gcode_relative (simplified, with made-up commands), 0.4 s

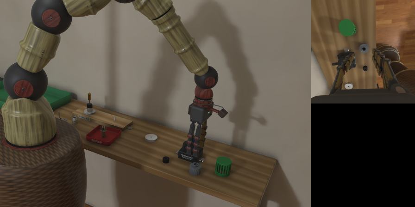R 543 -294 114, -1 1 -100, -96 -28 0, 66. Camera -360 -995 792, 63 66 -41, 74 -67 5

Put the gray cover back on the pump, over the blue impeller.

G91 G1 X-3.2 Y-3.6 Z-26.8 A0.1 B0.1 C25.7 S65.6
